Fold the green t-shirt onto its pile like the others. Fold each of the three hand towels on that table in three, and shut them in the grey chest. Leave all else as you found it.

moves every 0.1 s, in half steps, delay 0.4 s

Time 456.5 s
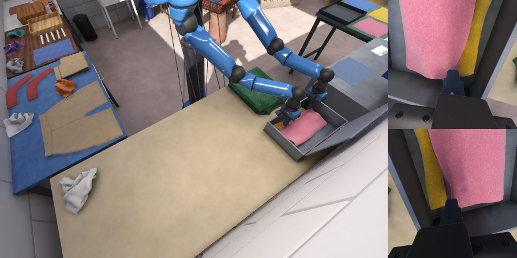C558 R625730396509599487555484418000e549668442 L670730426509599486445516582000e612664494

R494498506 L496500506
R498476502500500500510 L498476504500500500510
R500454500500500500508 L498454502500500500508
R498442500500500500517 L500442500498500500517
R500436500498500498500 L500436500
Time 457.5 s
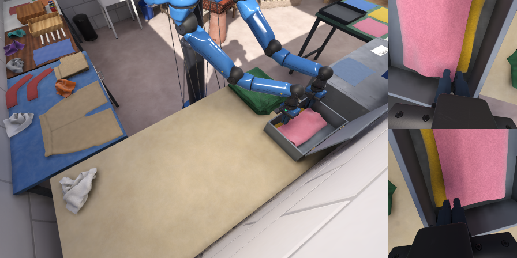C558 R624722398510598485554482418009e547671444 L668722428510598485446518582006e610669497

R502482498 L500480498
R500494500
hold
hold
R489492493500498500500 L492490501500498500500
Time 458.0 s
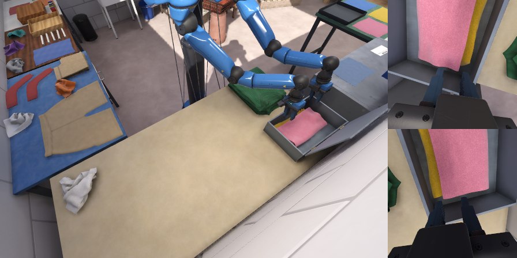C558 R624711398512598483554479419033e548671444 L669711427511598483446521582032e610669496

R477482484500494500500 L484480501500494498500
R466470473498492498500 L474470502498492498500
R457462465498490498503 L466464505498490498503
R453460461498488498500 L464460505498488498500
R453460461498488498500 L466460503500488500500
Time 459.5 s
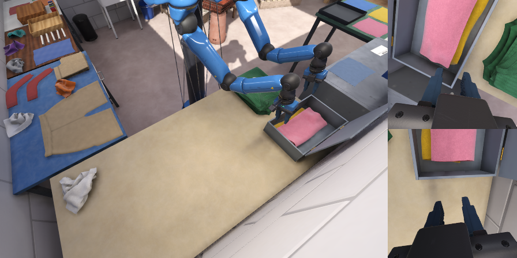C558 R603693380517597482567476430036e538674434 L654693429517597482433524570035e603674496

B496488480
B493480467
R490500495 B491472454
B488466443
B486461435
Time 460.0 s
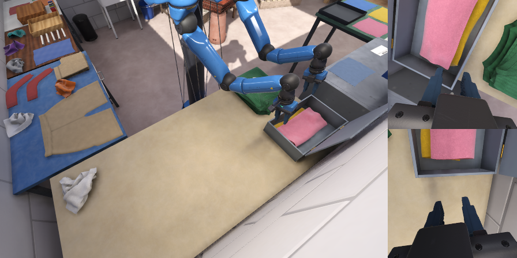C558 R601693379516597482566476429036e537674434 L652693427516597482434524571035e602674495

B485459431
B484457428
B484457428
B485459430
B487463436
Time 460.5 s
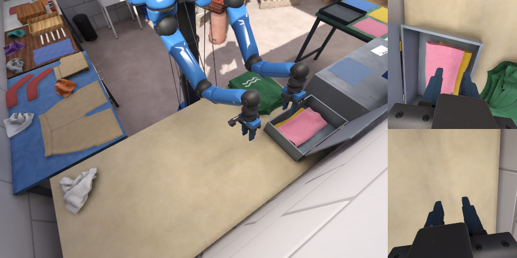C558 R550693356512597479550476417036e503674424 L610693392512597479450524583035e578674472

B488468445
L504500502500500500500 B491474456
L506500504 B494482468
B497490482
B500496492
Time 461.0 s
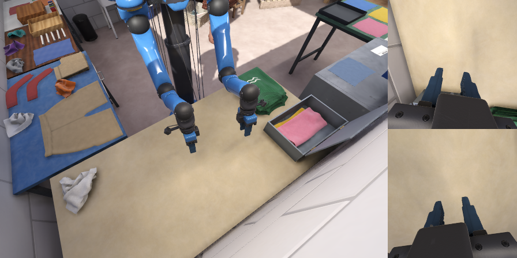C558 R481693343507597477527476407036e453674421 L549693363507597477473524593035e538674447

B504495489
B509490476
B513485462
B516480450
B519475441
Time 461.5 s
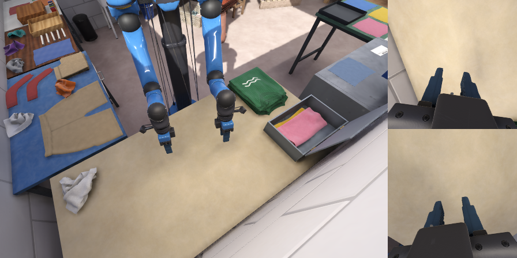C558 R459693343505597476519476405036e434674423 L528693357505597476481524595035e521674441

B521472434
B522471429
B523470426
B523470427
B521472431
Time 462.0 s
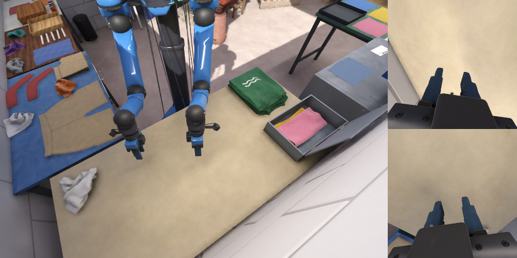C558 R412693335499597476499476403036e404674419 L482693334500597476501524597035e493674418

B519475437
B517478446
B514483457
B510488469
B506494483
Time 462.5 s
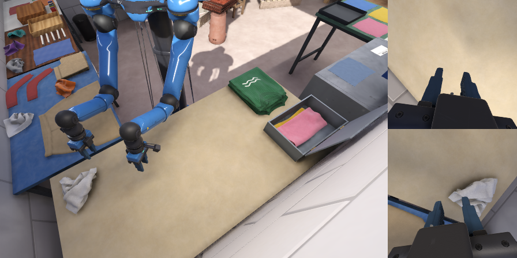C558 R356693339494597477475476406036e372674422 L424693321494597477525524594035e459674401

B503497494
B505498498
B510496498
B516494497
B520491496
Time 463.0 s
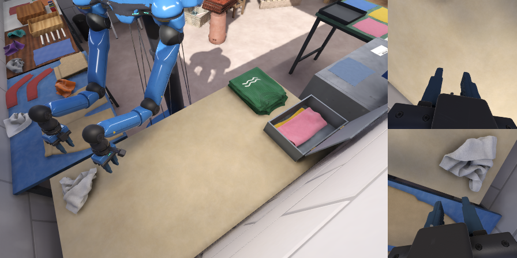C558 R329693346491597478464476410036e351674428 L394693320491597478536524590035e434674395

B524489494
B527488494
B528488494
B528488493
B527489493
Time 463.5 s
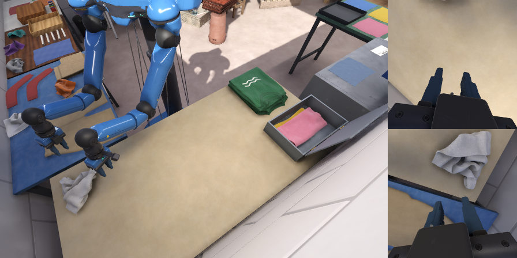C558 R322693342490597478463476410036e346674424 L387693315491597478537524590035e428674390

B525489494
B521490495
B517492496
B512495497
B507497498
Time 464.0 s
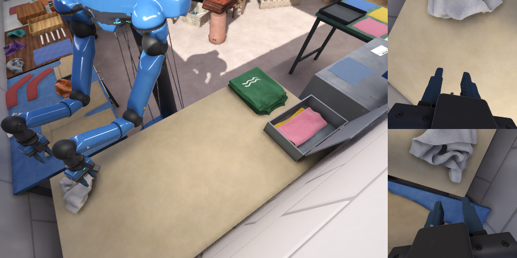C558 R305693332490597478461476411036e330674412 L369693303490597478540524589035e411674376

hold
hold
hold
hold
hold
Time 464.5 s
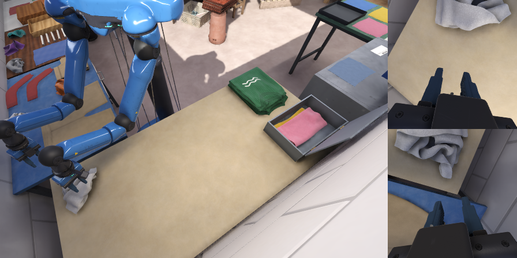C558 R298693329490597478460476412036e325674409 L362693300490597478540524588035e405674372

L498502502502492502500
L496504506504484504500
L495506512504476504500
L493508517506468506500
L491510517506466506500
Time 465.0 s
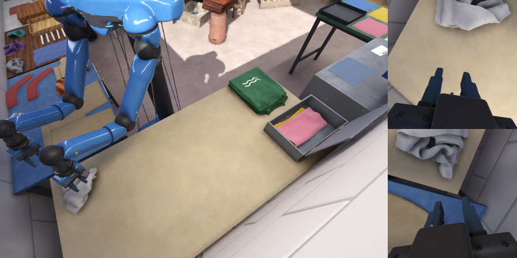C558 R299693329490597478460476412036e325674409 L362693300490597479538524589035e406674372

L489512515506466506500
L489514517507464508500
L489512517507464508500
L491512517507466508500
L491514517508466505500
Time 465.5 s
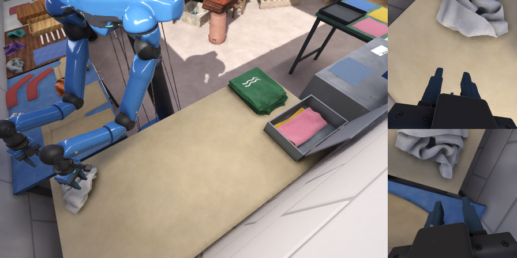C558 R299693329490597478460476412036e325674409 L360695303491598481513520597035e405675373

L489514519508466505500
L489514519507466508500
L489514519507466508500
L489514519506466506500
L489516519506464506500
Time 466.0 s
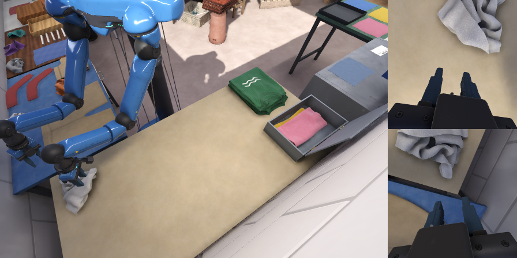C558 R299693329490597478460476412036e325674409 L357700308491598485476513596035e404677376

L487516519506464506500
L487516519504466506500
L488518521504466506500
L488518521506466506500
L488518521506464506500
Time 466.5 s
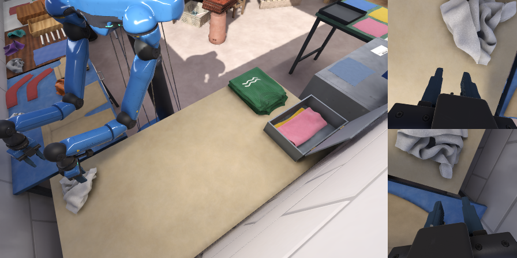C558 R299693329490597478460476412036e325674409 L354704313489599487444505583035e404679379

L488520521504464506500
L488520523504466506500
L488520521506466506500
L489520519507464508500
L489520519505464508500
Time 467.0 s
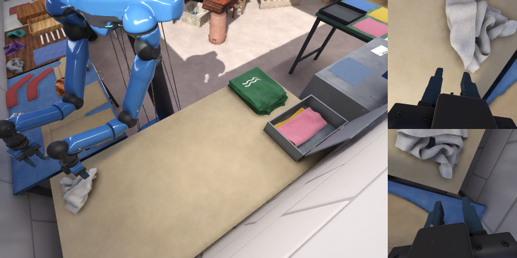C558 R299693329490597478460476412036e325674409 L351709319488599488420498559035e404683383

L490522521504466506500
L489524519506466506500
L489522519506464506500
L489524519506464506500
L491526517506466506500
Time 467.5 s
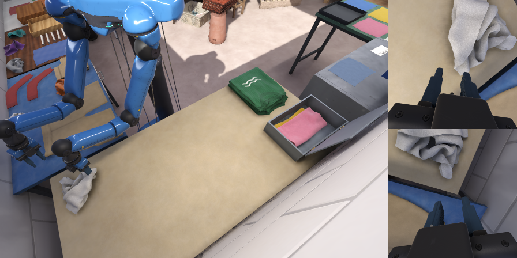C558 R299693329490597478460476412036e325674409 L347715325486598489405490529035e405686387

L491524517506466504500
L491524517506466504500
L491526517506466506500
L491528517506464506500
L491528517506464506500
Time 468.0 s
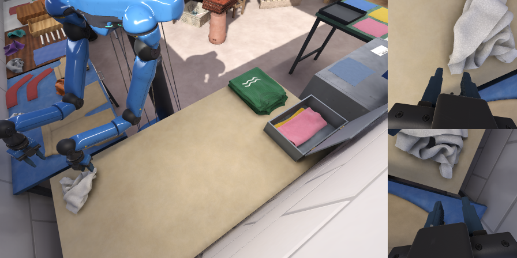C558 R299693329490597478460476412036e325674409 L345722329485598490401485499035e405688390

L493528517506466506500
L495522512504474504500
L497514508502480502500
L498506504
L500502502500498502500
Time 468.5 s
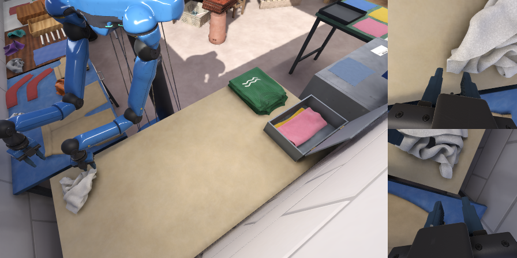C558 R299693329490597478460476412036e325674409 L342730334484598491409482462035e406690394

hold
L500500500500500500500
hold
L500502500500500500497
L502514500500500500497
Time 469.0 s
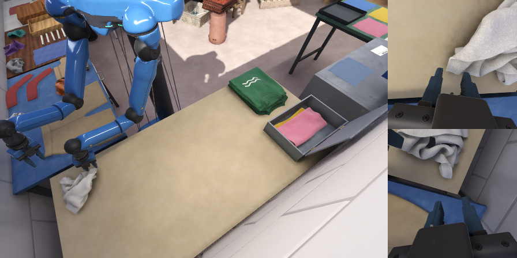C558 R299693329490597478460476412036e325674409 L342732335483598491414481454035e407691395

L502528500
L502536500
L502534500
L502524500
L500512500
L500512500
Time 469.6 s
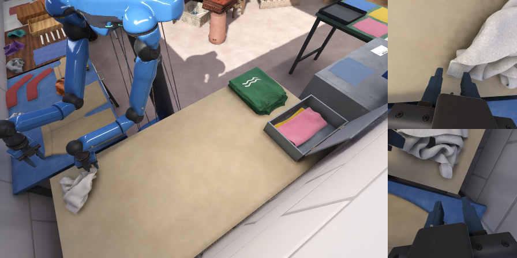C558 R299693329490597478460476412036e325674409 L342738335483598491414481453032e408692396

L500516500
L500518500
L500516500
L500512500
L500508500500500500495
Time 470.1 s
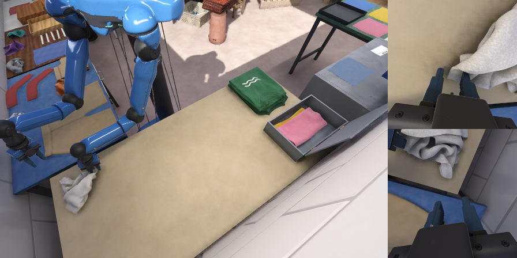C558 R299693329490597478460476412036e325674409 L342743335483598491414481453032e408692396

hold
L498502500500500500489
L496500498
L496500498500500502491
L496500498498500502492
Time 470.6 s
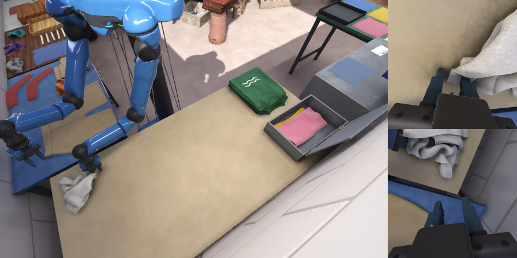C558 R299693329490597478460476412036e325674409 L342746335483598491414481453032e408692396

L496500498498500502492
L494498496500500502496
L494498496500500502497
L494498496
L496500498
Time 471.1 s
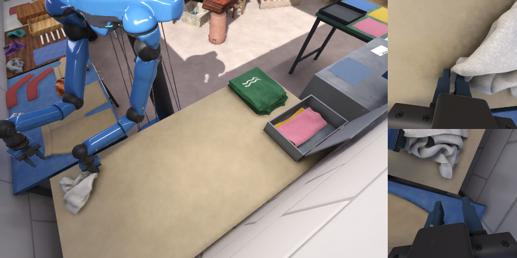C558 R299693329490597478460476412036e325674409 L341746334482598490414480454008e408692396

L498500500
L498500500498500502500
hold
L500502500500500500500
hold
